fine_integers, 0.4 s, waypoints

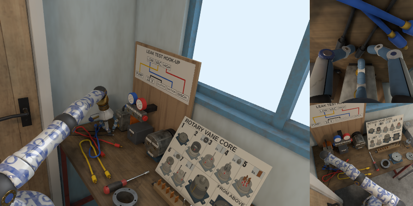R 704 267 817, 21 -9 -97, 68 73 8, 31, tips 0 -24 147, 19 12 146, -21 12 146. Base. Camera -35 -638 1536, 72 56 -41, 65 -75 10
70424,26657,81738,10818,26992,-86,3116,0,-2389,14657,1929,1206,14581,-2091,1199,14647,0,0,0

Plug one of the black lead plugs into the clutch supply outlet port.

70325,26795,81419,10813,26995,-102,2300,0,-1891,14657,1732,1002,14681,-1694,996,14637,2,2,0
